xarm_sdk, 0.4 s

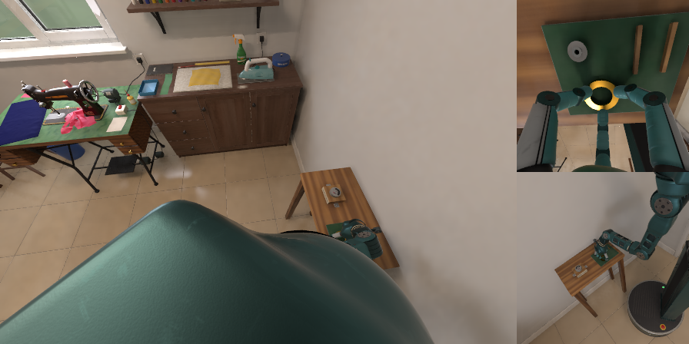R 452 -120 28, 0 0 -100, -95 -31 0, 39, tips 0 -28 151, 24 14 151, -25 15 151. Base. Camera 79 47 847, 37 36 -85, 69 -72 0
arm.set_servo_cartesian([451.5, -120.2, 27.9, -179.9, 0.2, -72.0])
arm.set_gripper_position(227)
arm.move_thumb(0.0, -27.5, 151.3)
arm.move_index(23.9, 13.8, 151.4)
arm.move_middle(-25.2, 14.5, 151.4)
base.move(0.0, 0.0, 0.0)

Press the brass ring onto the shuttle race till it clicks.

arm.set_servo_cartesian([451.1, -120.1, 37.6, -179.8, 0.3, -72.1])
arm.set_gripper_position(141)
arm.move_thumb(0.0, -14.6, 146.4)
arm.move_index(6.9, 3.8, 143.4)
arm.move_middle(-8.2, 4.6, 143.4)
base.move(-0.2, 0.0, 0.0)
